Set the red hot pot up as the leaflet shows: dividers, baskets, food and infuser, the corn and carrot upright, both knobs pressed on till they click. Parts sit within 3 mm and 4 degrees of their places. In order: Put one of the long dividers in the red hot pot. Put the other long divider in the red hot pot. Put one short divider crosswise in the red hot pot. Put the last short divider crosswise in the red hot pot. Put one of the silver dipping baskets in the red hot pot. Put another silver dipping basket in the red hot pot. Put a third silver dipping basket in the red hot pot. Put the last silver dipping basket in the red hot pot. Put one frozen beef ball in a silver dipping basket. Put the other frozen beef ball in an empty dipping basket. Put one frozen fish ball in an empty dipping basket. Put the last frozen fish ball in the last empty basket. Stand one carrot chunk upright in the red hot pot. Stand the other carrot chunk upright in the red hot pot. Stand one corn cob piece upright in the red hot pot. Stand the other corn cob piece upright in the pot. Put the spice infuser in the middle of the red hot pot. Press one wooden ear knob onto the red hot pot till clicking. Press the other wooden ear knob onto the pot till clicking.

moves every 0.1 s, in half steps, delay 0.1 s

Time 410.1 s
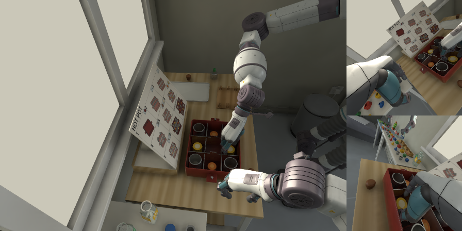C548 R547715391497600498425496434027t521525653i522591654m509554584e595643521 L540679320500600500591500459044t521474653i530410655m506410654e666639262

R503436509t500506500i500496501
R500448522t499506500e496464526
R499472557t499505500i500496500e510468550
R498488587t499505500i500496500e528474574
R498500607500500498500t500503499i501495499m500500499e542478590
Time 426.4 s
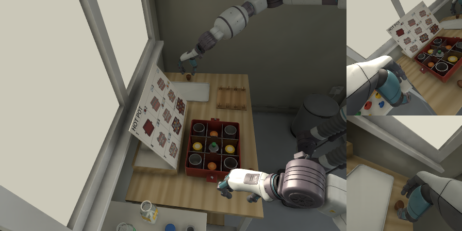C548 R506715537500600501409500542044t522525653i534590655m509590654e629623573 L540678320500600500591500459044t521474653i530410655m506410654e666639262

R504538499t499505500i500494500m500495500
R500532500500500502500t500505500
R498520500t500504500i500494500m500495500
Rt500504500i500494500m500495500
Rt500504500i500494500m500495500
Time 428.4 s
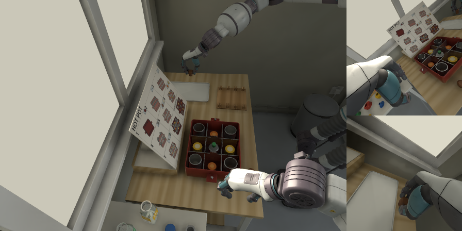C548 R510705523499600500409499542022t521535653i534577655m509579654e629620574 L540678320500600500591500459044t521474653i530410655m506410654e666639262

R530490394e472510475
R530496394e466512472
R532500392e463516467
R532500392e462518463
R530498392e460516459
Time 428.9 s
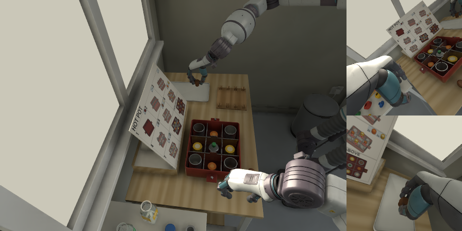C548 R518703495499600500409499542022t521535653i534577655m509579654e622622567 L540679320500600500591500459044t521474653i530410655m506410654e666639262

R532502392e459520455
R532500394e458520450
R532500394502500500500e456520446
R532500394e455520442
R532500392e456522438
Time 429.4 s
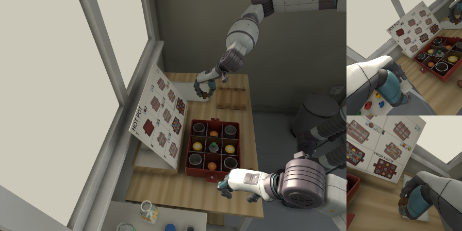C548 R527703467498600501409498542022t521535653i534577655m509579654e611627555 L540678320500600500591500459044t521474653i530410655m506410654e666639262

R530500394e456522434
R530502394e457522430
R529502397e459522428
R525500413e468518438
R519502436e478512452
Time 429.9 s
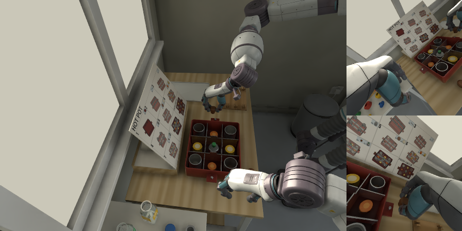C548 R534704440499600501409498542022t521535653i534577655m509579654e599633537 L540678320500600500591500459044t521474653i530410655m506410654e666639262

R510502467
R504502489
Rt503521494
hold
hold
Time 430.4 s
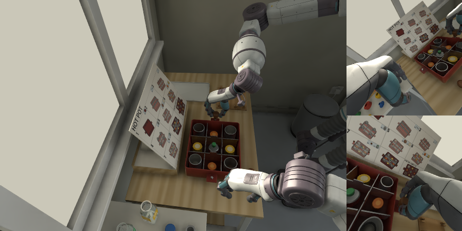C548 R536704434499600501409498542022t521535653i534577655m509579654e596635531 L540678320500600500591500459044t521474653i530410655m506410654e666639262

R500506500
R500512500500500502500
R500516500
R500516502
hold
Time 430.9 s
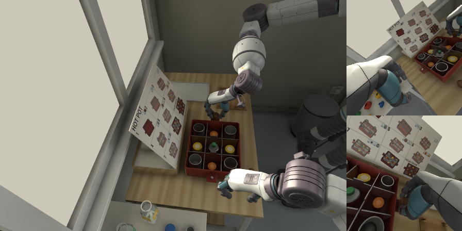C548 R536706434498600501409498542022t521535653i534577655m509579654e597636530 L540678320500600500591500459044t521474653i530410655m506410654e666639262

R500504500
hold
hold
R500510500t504525492i497486495m499488495
R500518500t505536487i496480493m499483493
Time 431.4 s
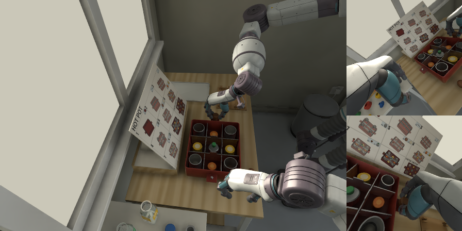C548 R536707434498600501409498542022t522535653i534577655m509579654e597637530 L540678320500600500591500459044t521474653i530410655m506410654e666639262

R500522500t505538485i496479492m499482492
R500518500
R502520500
hold
hold
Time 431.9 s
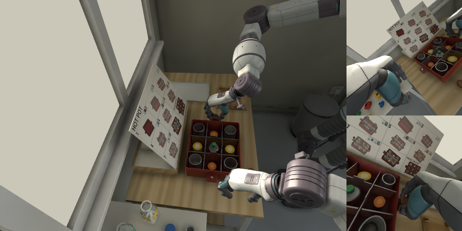C548 R536709434497600501409497542021t522536653i533577654m508578654e598638530 L540678320499600500591500459044t521474653i530410655m506410654e666639262

hold
R502510502e500498502
R502504502e498494502
R502498502
R502494502
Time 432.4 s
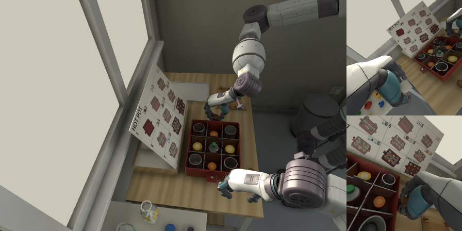C548 R536709434498600501409497542021t522536653i533577655m508578654e597638530 L540679320500600500591500459044t521474653i530410655m506410654e666639262

hold
R502494500
hold
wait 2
Lt500505501i500494502m500497501
Lt500516502i501482503m501487502
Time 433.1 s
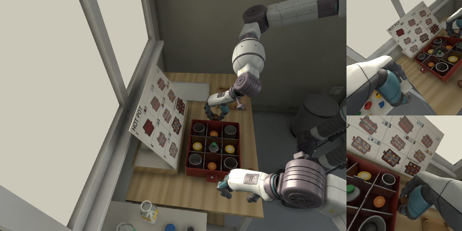C548 R536709434498600501409498542021t522536653i533577655m508578654e597637530 L540678320500600500591500459044t521474653i530409655m506410654e666639262

Lt500528501i502470501m502474502
Lt501529499i503471498m503467500
Lt501524496i502481496m502474498
hold
hold
